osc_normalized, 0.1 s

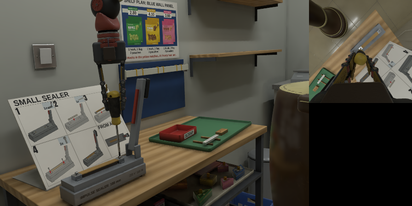R 502 391 242, -1 -1 -100, 33 94 -2, 31. Camera -318 636 380, 90 -41 -17, -42 -90 -5

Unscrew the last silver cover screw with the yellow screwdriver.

[-0.003, -0.002, 0.001, -0.005, -0.004, -0.328, 0.67]
